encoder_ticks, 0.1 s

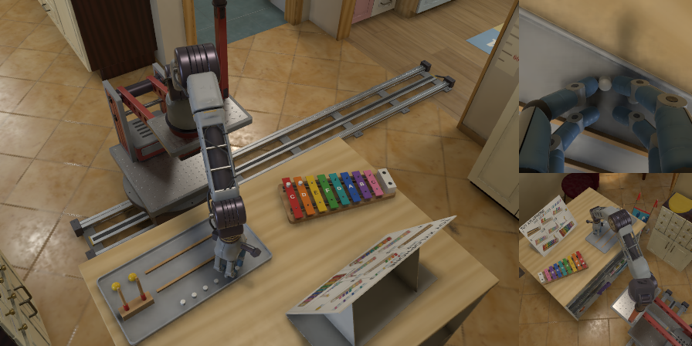R joints 18 44 88 0 48 42, 905 -192 20, 1 0 -100, 50 -87 0, 14, tips 18 -15 146, 18 15 146, -18 15 146, -18 -15 146. Torso joints 333. Base. Camera 1509 -539 1204, -54 39 -75, 56 83 2
2252,2543,3055,2052,2591,2527,14,18,-15,146,18,15,146,-18,15,146,-18,-15,146,333,0,0,2048

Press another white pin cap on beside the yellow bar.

2252,2544,3056,2054,2589,2526,6,18,-11,146,18,10,146,-18,11,146,-18,-11,146,333,0,0,2048
